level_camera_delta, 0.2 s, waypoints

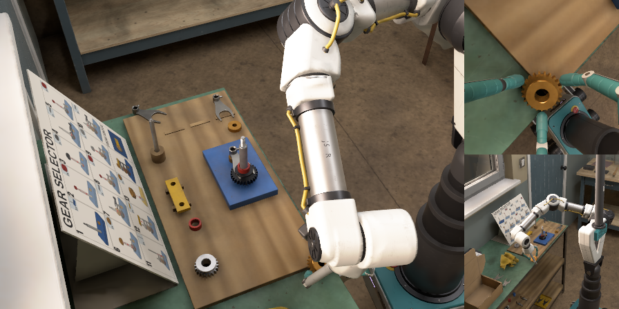R 138 890 544, -17 89 42, 76 -15 63, 54, tips 0 -32 200, 28 16 199, -30 18 200. Base. Camera 911, -3 73 68, 100 4 0

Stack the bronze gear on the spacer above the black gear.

R499500500500500500484t500506497i490494497m512492496 B500500500
